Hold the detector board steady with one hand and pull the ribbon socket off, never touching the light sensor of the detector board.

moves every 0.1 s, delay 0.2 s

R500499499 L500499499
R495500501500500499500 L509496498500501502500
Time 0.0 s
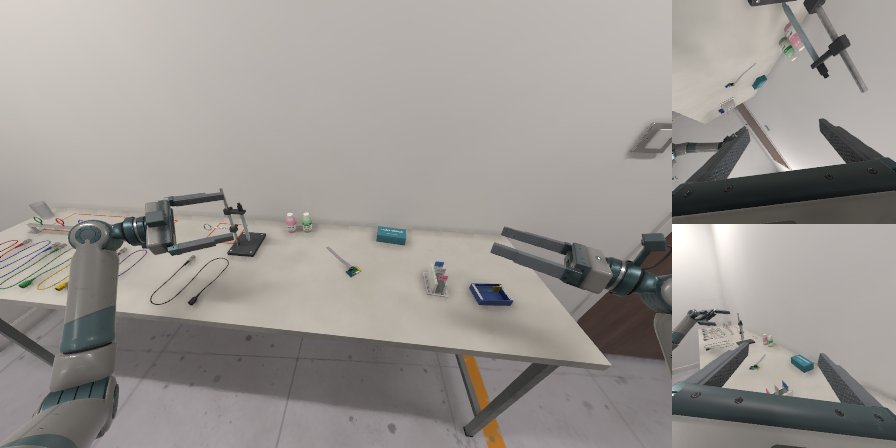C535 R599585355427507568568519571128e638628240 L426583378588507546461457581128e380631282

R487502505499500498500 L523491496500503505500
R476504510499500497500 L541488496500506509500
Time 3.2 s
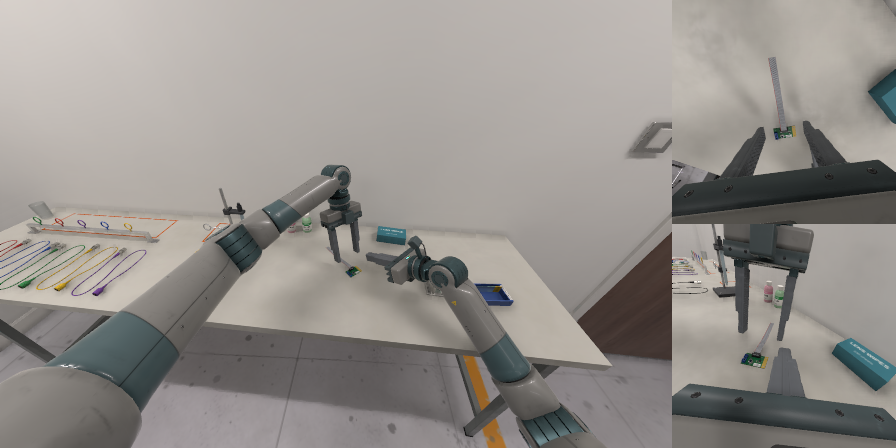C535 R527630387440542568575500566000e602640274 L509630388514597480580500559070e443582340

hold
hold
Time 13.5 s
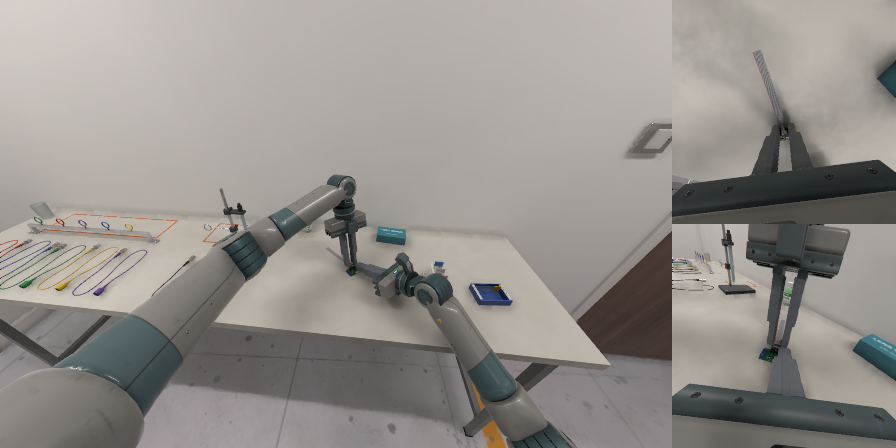C535 R518638384439539570575499566000e597646269 L512637386513597480586499551016e445586340

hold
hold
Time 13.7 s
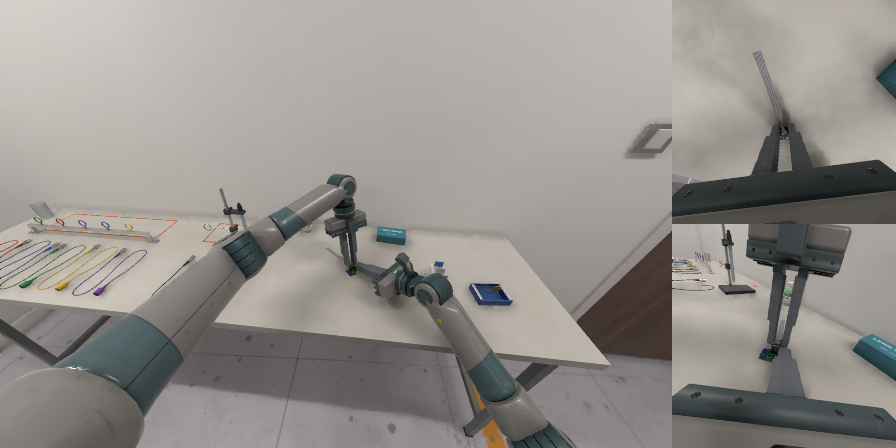C535 R518638384439539570575499566000e597646269 L512637386513597480586499551017e445585340

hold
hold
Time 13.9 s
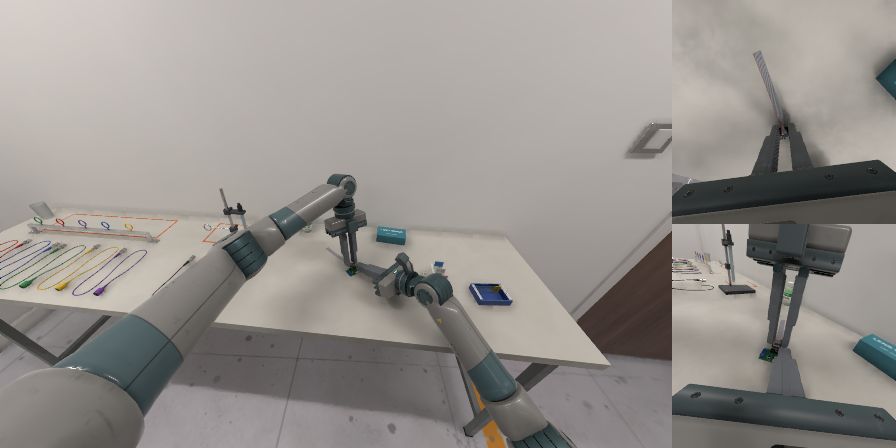C535 R518638384439539570575499566000e597646269 L512637386513597480586499551017e445585340

L499500499
hold
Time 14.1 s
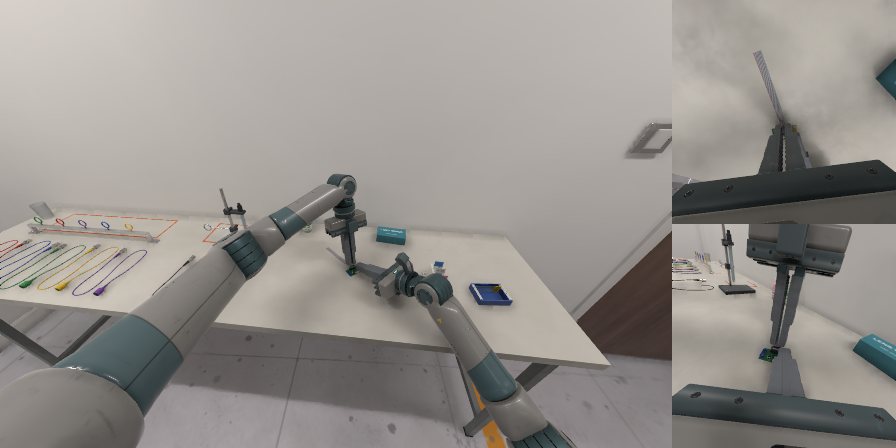C535 R518638384439539570575499566000e597646269 L512637386513597480586499551000e445585340

hold
L498500502
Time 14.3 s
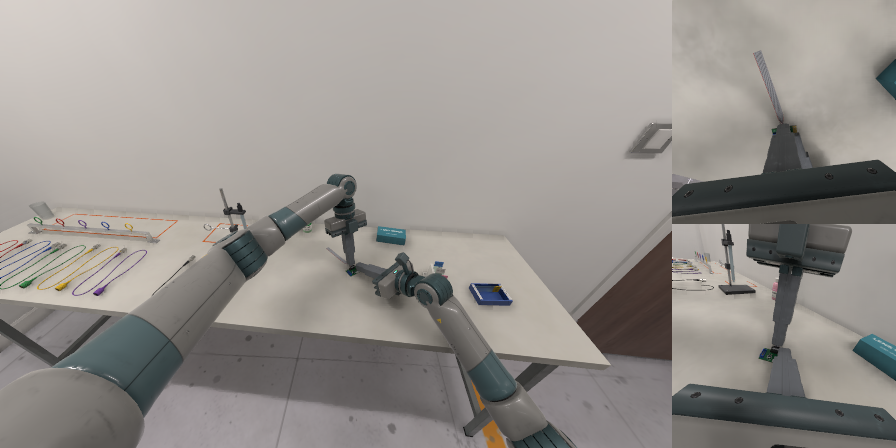C535 R518638384439539570575499566000e597646269 L512637386513597480586499551000e445586340

L498500503
hold
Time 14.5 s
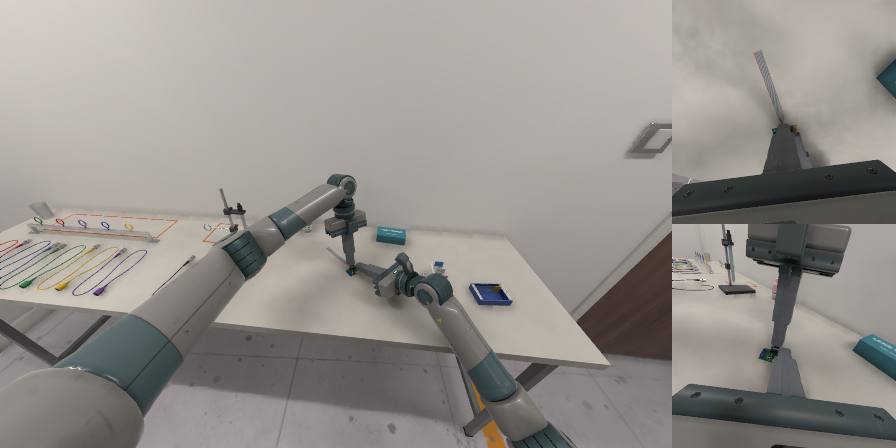C535 R518638384439539570575499566000e597646269 L512637386513597480586499551000e445586340

hold
hold
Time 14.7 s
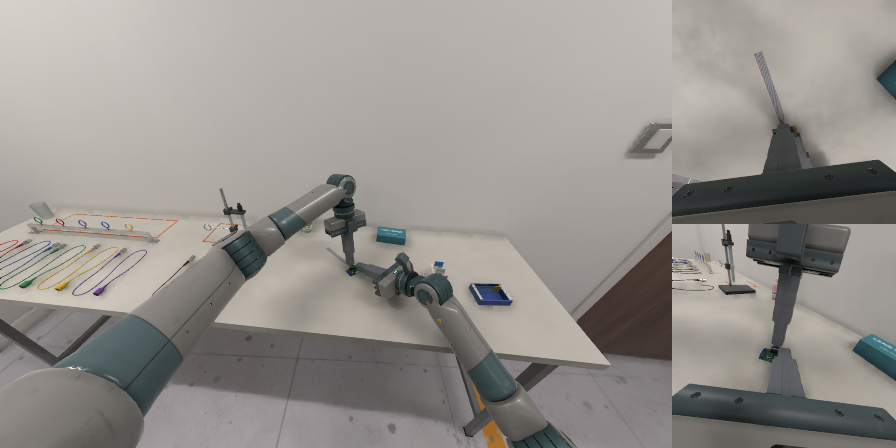C535 R518638384439539570575499566000e597646269 L512637386513597480586499551000e445585340

R500500500500500500500
hold
hold
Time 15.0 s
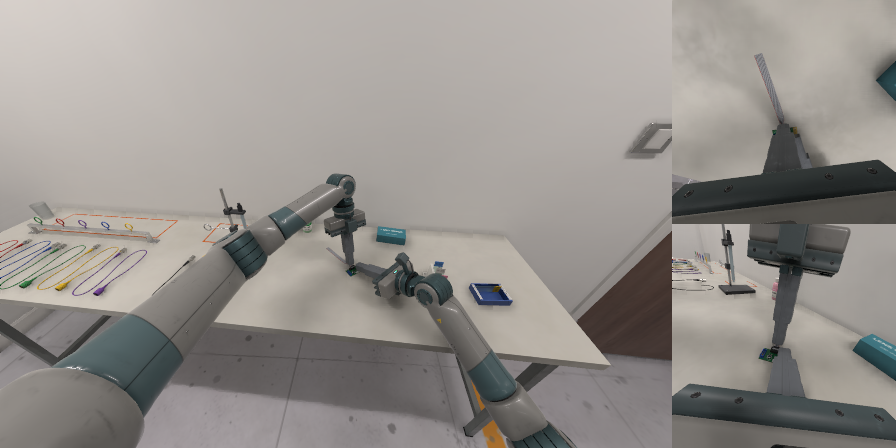C535 R518638384439539570575499566000e597646269 L512637386513597480586499551000e445585340

hold
hold
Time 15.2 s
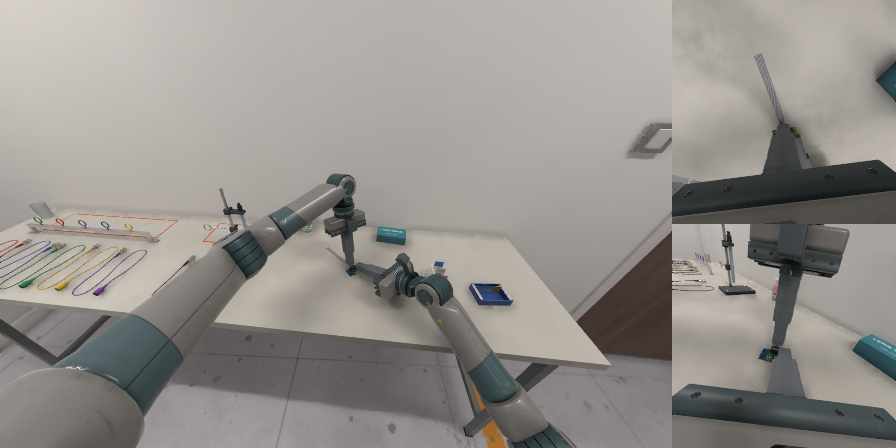C535 R518637384439538570575499566000e597646268 L512637386513597480586499551000e445585339

L499499498500500500530
hold
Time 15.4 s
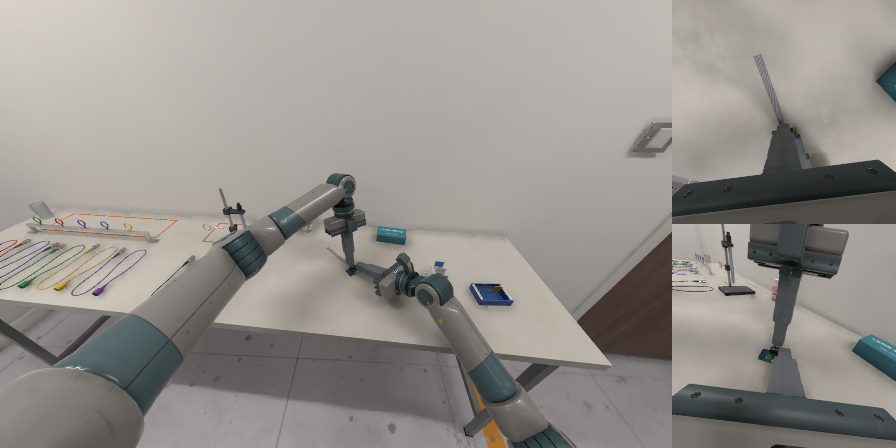C535 R518637384439538570575499566000e597646268 L512637386513597480586499551000e445585339

hold
hold
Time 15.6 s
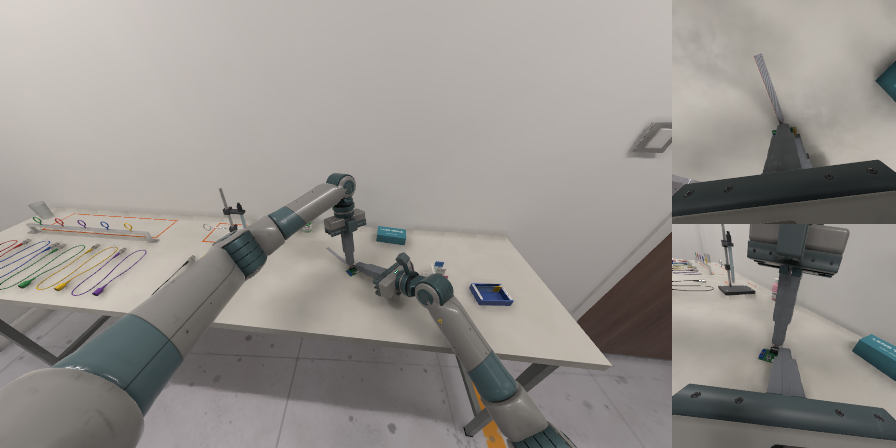C535 R518637384439538570575499566000e597646269 L512636386513597480586499551025e445585339

R499499499 L499499499
R499489499 L499494499
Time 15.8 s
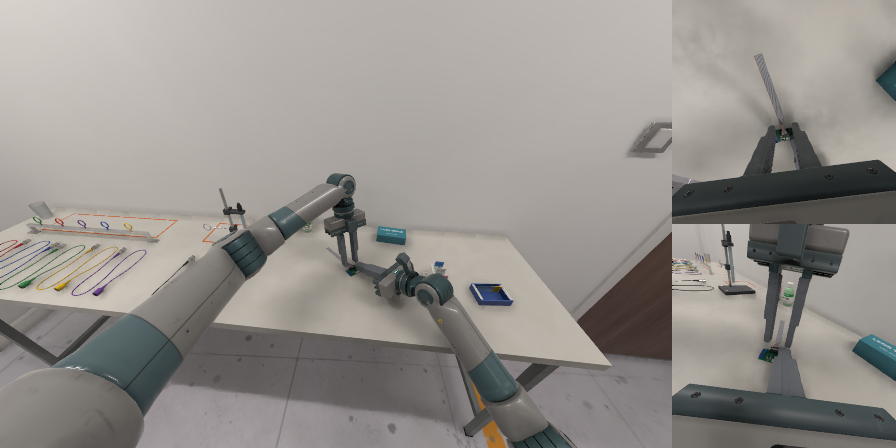C535 R518638384439538570575499566000e597646269 L512637386513597480586500551030e445585339

R500478498 L499488499
R503468494 L499477499e498482504
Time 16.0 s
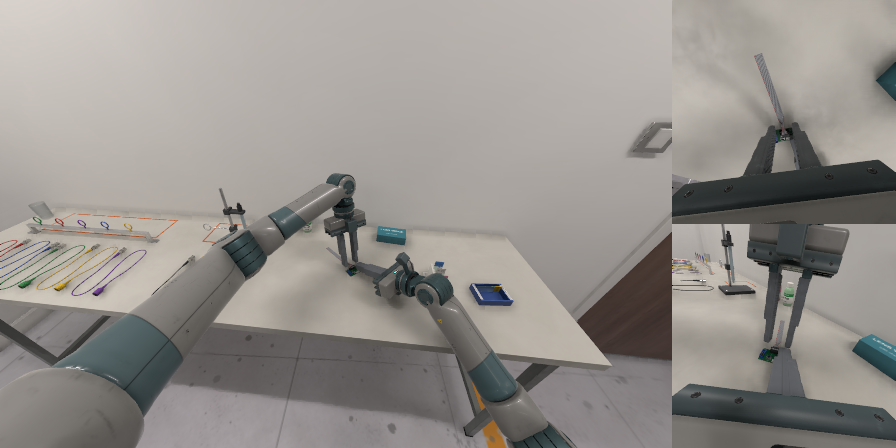C535 R518637384439539569575500566000e596646269 L512636386513597480586500551030e445585339

R507465489500500500529 L497468499500500500517e495473506
R512462482 L493460498e489466507
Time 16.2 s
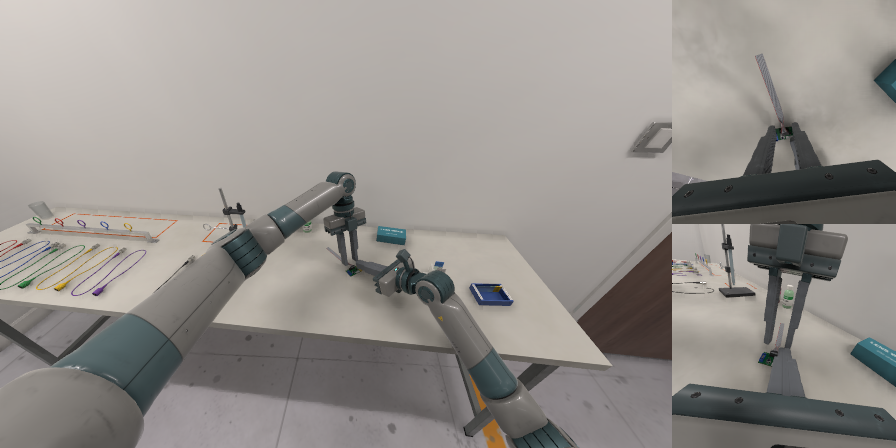C535 R519632383439539570575500566000e597645270 L512634386513597479586499551030e444583339

R516460475500500500540 L489456496500500500540e484462507
R519461468500500500540 L485458493e478461506
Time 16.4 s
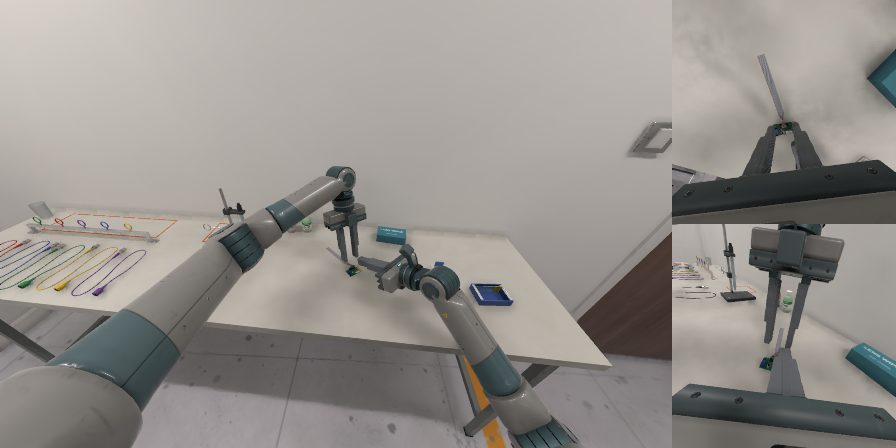C535 R520627381439539570575499566000e599644271 L511628386513597480586500551047e443578341

R522464463500500500540 L482461490500500500505e475465504
R523467460500500500540 L479467488e473470502
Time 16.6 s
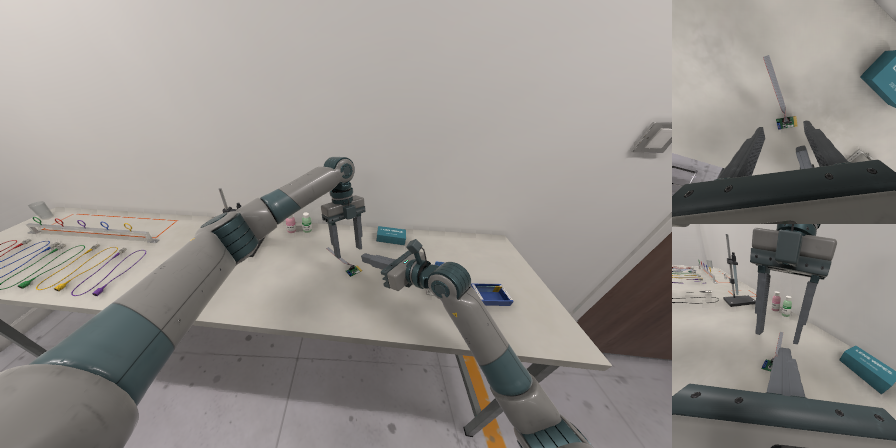C535 R523620376440539570575499566003e602642271 L509621385513597480586499551072e439572342

R524472459500499500540 L478472487e471476499
R520477464500499500534 L480479488e477484499
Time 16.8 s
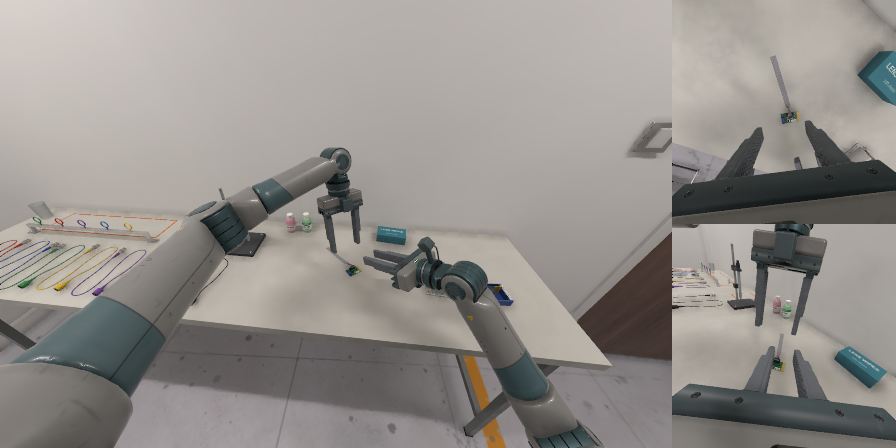C535 R527614370440539570576499565043e607641269 L506615383512597480586499551077e434566342

R516484471 L484485489e483490499
R509490481 L490492493
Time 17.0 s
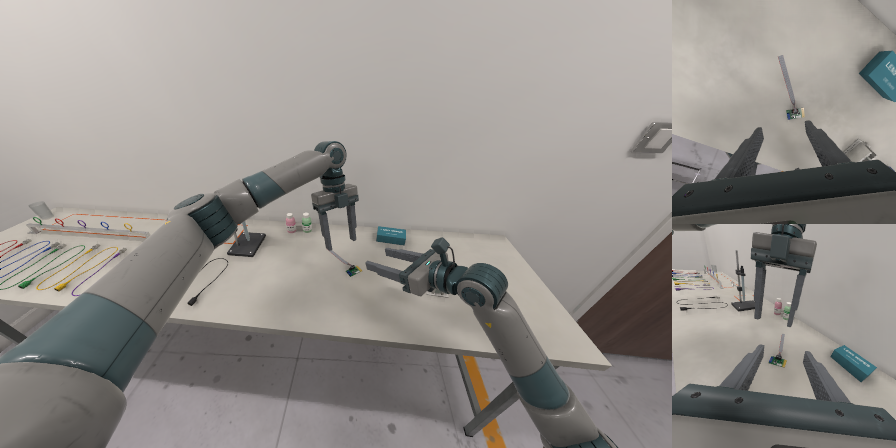C535 R532610362439538570575499566077e612640266 L502610381513597481586499551077e429563342

L494496496
hold
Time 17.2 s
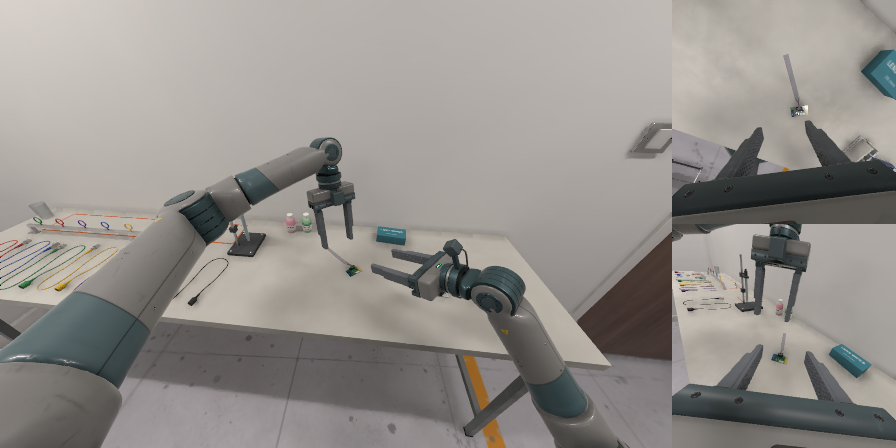C535 R533608360439539570575499566077e615639264 L500609380513597480586499551077e426562342

hold
hold
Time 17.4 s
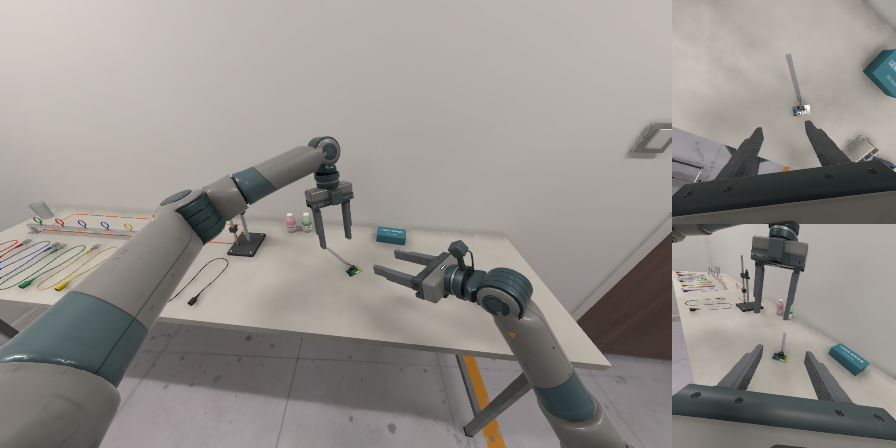C535 R534608359439539569575500566077e615639264 L500609380513597480586499551077e426562342

hold
hold
L499498498
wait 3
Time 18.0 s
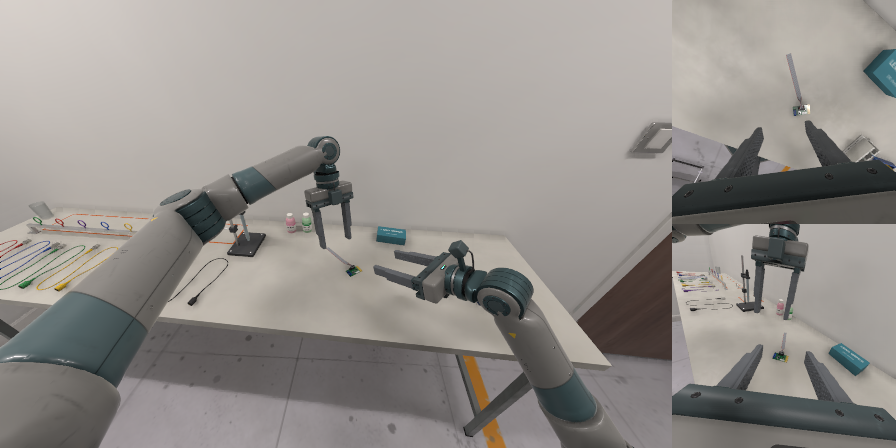C535 R534608359439539569575500566077e615639264 L500609380513597480586500551077e426562342

hold
R495505506500501500460 L502506500500500500460
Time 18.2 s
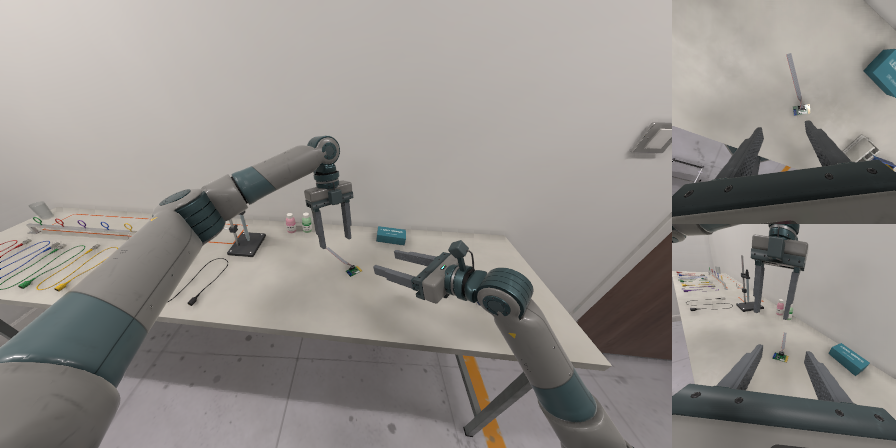C535 R534608359439539569575500566077e615639264 L500609380513597480586500551077e426562342

R491511514500501500460 L505513501500500500460
R485518522500501500460 L508519502500500500461
R483521527500502500460 L508521503
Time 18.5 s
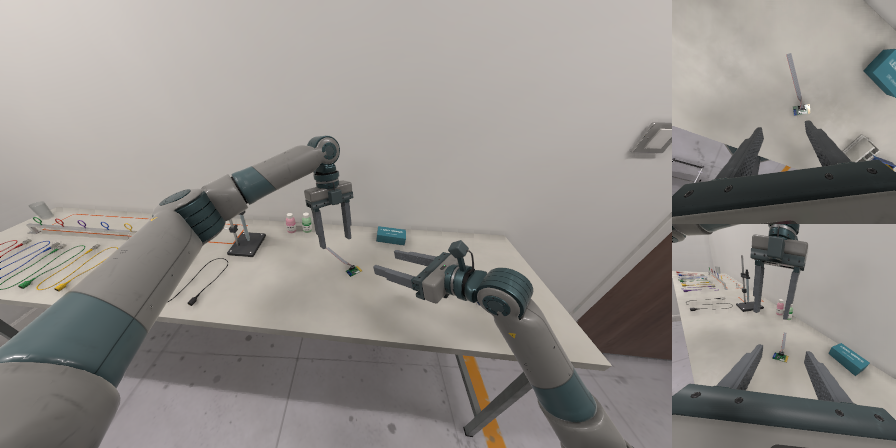C535 R533610361440539570575500566041e614639264 L500610380512597480586500551037e427563342

R481523528 L509521503
R480524529500503500500 L508520503
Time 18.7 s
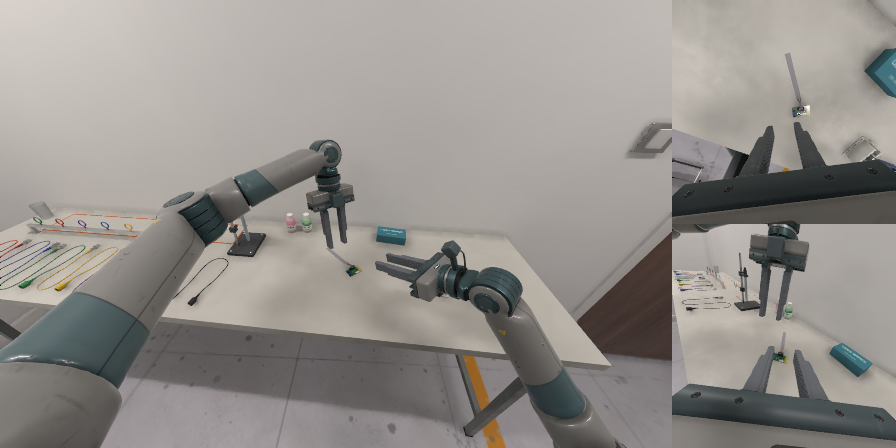C535 R531612364440539570576500565017e610641266 L502613380512597480586500551026e428564342

R481526529 L508520503
R481527528500503500500 L509520502
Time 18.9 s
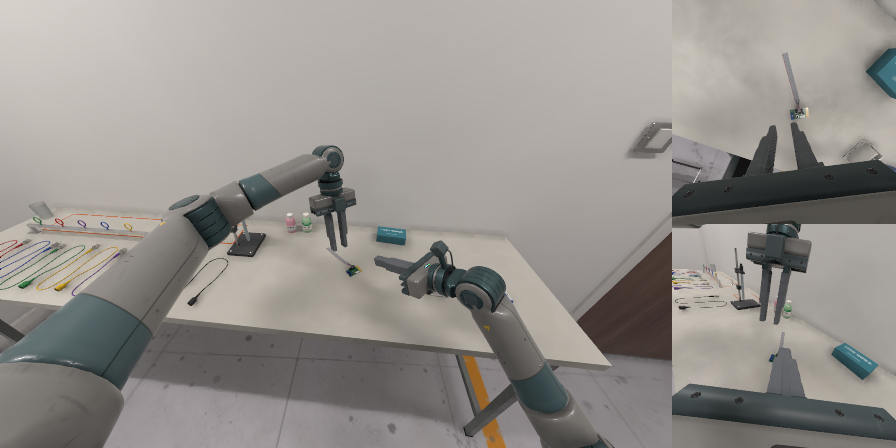C535 R527617370441539571577500564000e606643267 L503618381512597480586500551026e430566342

R482528528500503500500 L509521502
R483528526500504500500 L508520503
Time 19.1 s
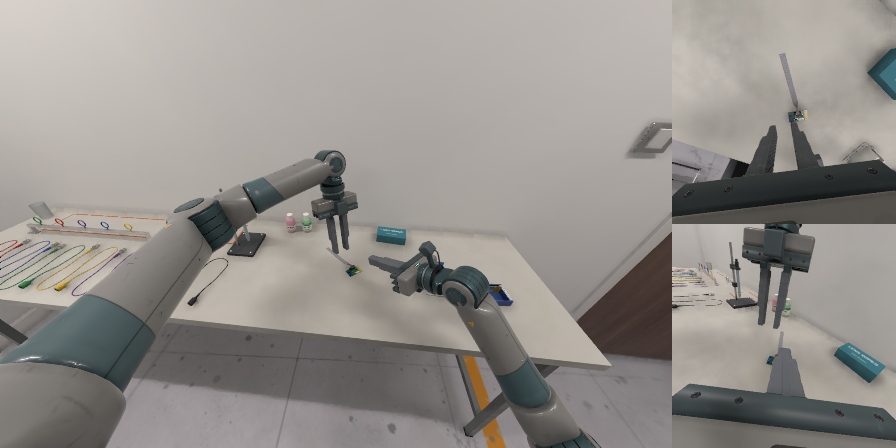C535 R525621374441539571577500564000e601644269 L504620382512597480586500551026e431568342

R487525521501504500500 L508520503500500500500
R491522514501504500500 L509520503
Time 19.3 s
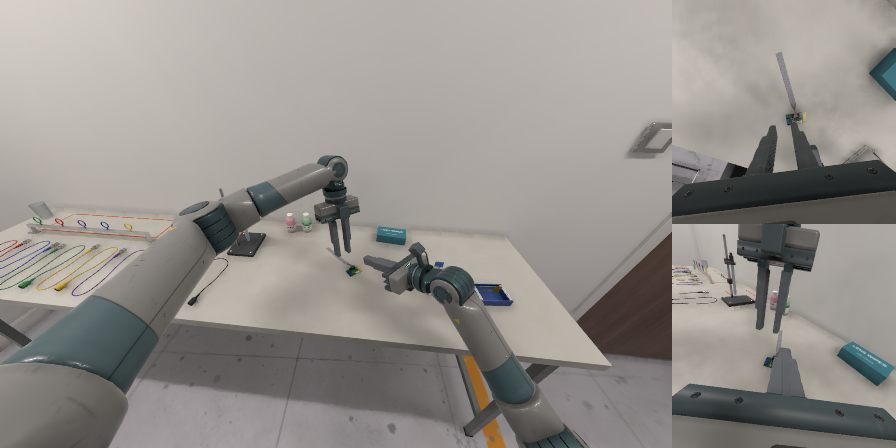C535 R521627380443539572579500562000e597645270 L506625382512597480586500551026e433570342

R495516507 L509521502
R498511503500502500500 L509520502
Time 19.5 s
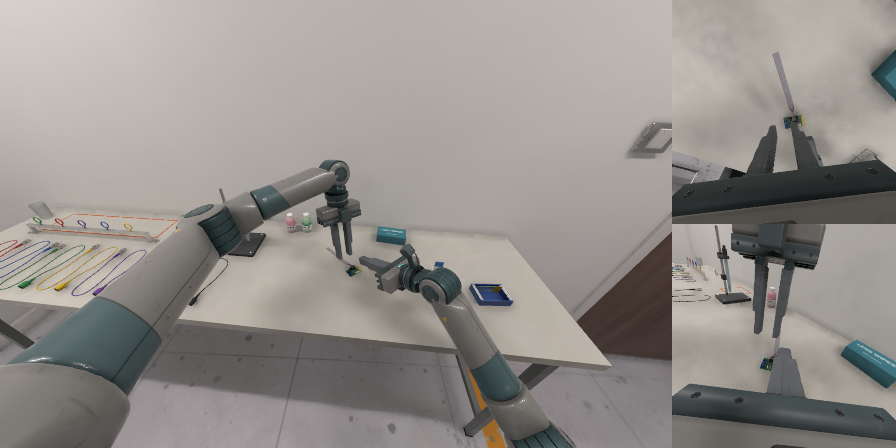C535 R520630382444539573580500561000e594647269 L507627383512597479586500551026e435571342

R500507501 L508520502
R500506500 L508519502
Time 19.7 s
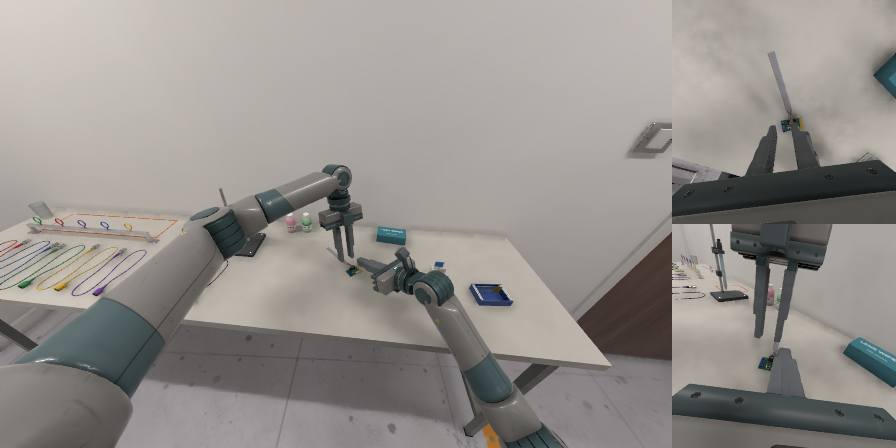C535 R519633383445538574580500559000e592648268 L509631383512597479586500551026e437573341

R499507499 L506517501
R499508499 L504512500
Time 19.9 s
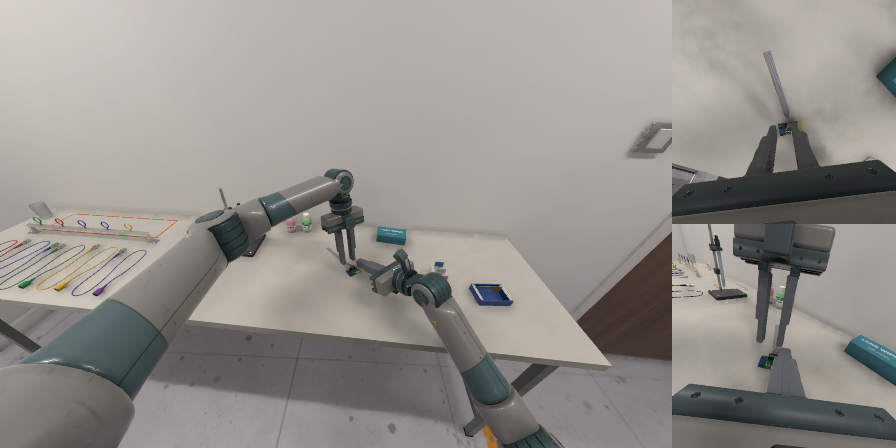C535 R519634384446539575581500559000e592648268 L511635384512597479586500551026e439575341

R499509499 L502508499
R500508499 L501505498
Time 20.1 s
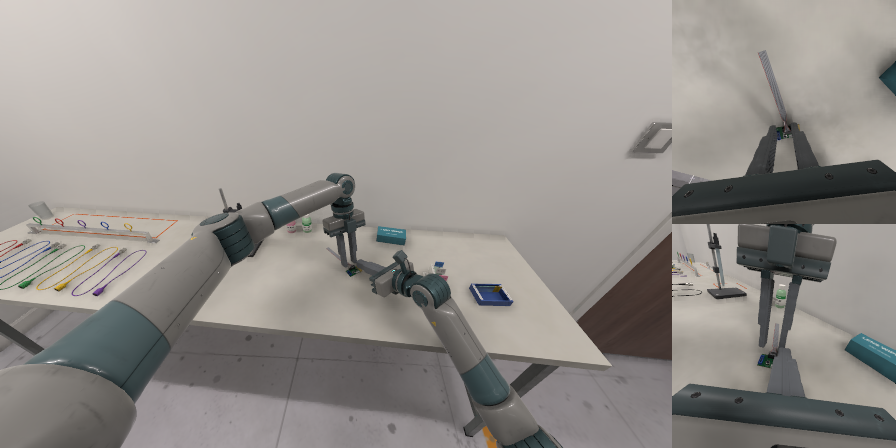C535 R519635384446539575581500559000e592649267 L511637384512597479586500551026e440576341

R500506499 L500503498
hold
